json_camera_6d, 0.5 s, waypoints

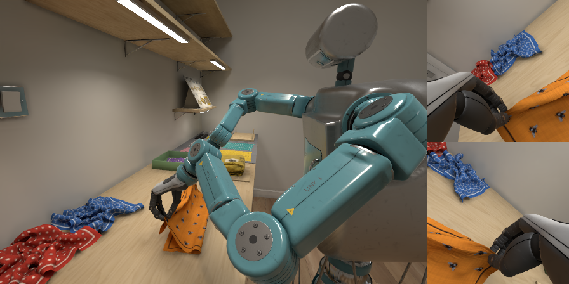R -85 156 883, -5 97 23, -93 -13 35, 0, tips 16 43 122, 21 57 124, 4 58 124. L -137 214 620, -6 97 22, 100 7 -5, 0, tips 16 -41 123, 21 -56 125, 4 -55 124. Base. Camera 1220, 1 -98 -22
{"right": {"position": [-0.085, 0.156, 0.883], "rotation": [-0.365, 0.197, -0.910, -0.930, -0.126, 0.345], "gripper": 0.000, "thumb": [0.016, 0.043, 0.122], "index": [0.021, 0.057, 0.124], "middle": [0.004, 0.058, 0.124]}, "left": {"position": [-0.137, 0.214, 0.620], "rotation": [0.069, -0.221, 0.973, 0.996, 0.072, -0.054], "gripper": 0.000, "thumb": [0.016, -0.041, 0.123], "index": [0.021, -0.056, 0.125], "middle": [0.004, -0.055, 0.124]}, "base": [0.000, 0.000, 0.000]}

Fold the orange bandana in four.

{"right": {"position": [-0.066, 0.097, 0.866], "rotation": [-0.401, 0.189, -0.897, -0.912, -0.172, 0.371], "gripper": 0.000, "thumb": [0.016, 0.048, 0.120], "index": [0.021, 0.053, 0.123], "middle": [0.004, 0.057, 0.124]}, "left": {"position": [-0.140, 0.154, 0.605], "rotation": [0.147, -0.226, 0.963, 0.985, 0.127, -0.120], "gripper": 0.000, "thumb": [0.016, -0.048, 0.121], "index": [0.021, -0.048, 0.122], "middle": [0.004, -0.053, 0.123]}, "base": [0.000, 0.000, 0.000]}
